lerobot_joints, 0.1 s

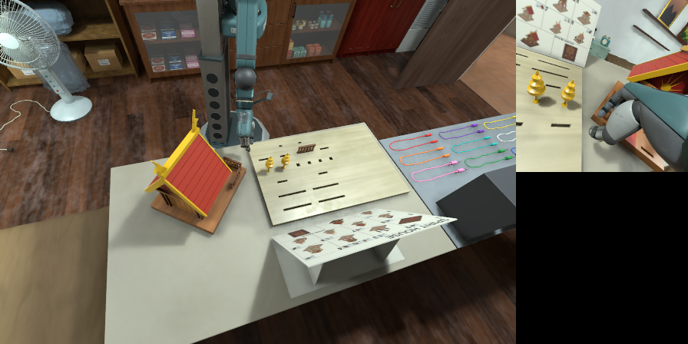R joints 85 52 95 -8 20, 141 -645 899, 21 -8 -97, -19 -98 4, 11, tips 15 28 124, 15 66 125, 6 43 74. Torso joints 706. Base. Camera 155 -1214 1588, 3 55 -84, 99 7 8
{"j1.pos": 85.1, "j2.pos": 52.0, "j3.pos": 94.8, "j4.pos": -8.0, "j5.pos": 19.9, "grip.pos": 12, "thumb_x.pos": 15.5, "thumb_y.pos": 28.2, "thumb_z.pos": 123.9, "index_x.pos": 15.2, "index_y.pos": 66.0, "index_z.pos": 125.5, "middle_x.pos": 5.9, "middle_y.pos": 43.0, "middle_z.pos": 73.7, "t1.pos": 706.3, "forward.pos": 0.0, "left.pos": 0.0, "turn_left.pos": 0.0}

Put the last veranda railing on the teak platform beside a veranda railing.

{"j1.pos": 80.7, "j2.pos": 49.7, "j3.pos": 99.9, "j4.pos": -10.1, "j5.pos": 17.6, "grip.pos": 12, "thumb_x.pos": 15.5, "thumb_y.pos": 28.3, "thumb_z.pos": 123.9, "index_x.pos": 15.1, "index_y.pos": 65.6, "index_z.pos": 125.6, "middle_x.pos": 5.7, "middle_y.pos": 43.2, "middle_z.pos": 73.6, "t1.pos": 706.3, "forward.pos": -0.1, "left.pos": 0.0, "turn_left.pos": 0.0}
